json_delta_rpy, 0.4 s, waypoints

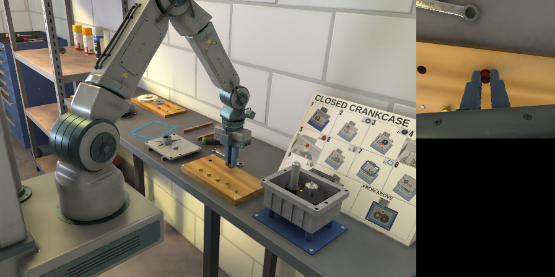R 527 12 50, 0 0 -100, 17 -99 0, 11. Base. Camera -214 -694 582, 61 68 -40, 75 -66 2

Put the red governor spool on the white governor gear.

{"arm": {"position": {"x": -2.9, "y": -128.1, "z": 83.5}, "grip": 0.07}}
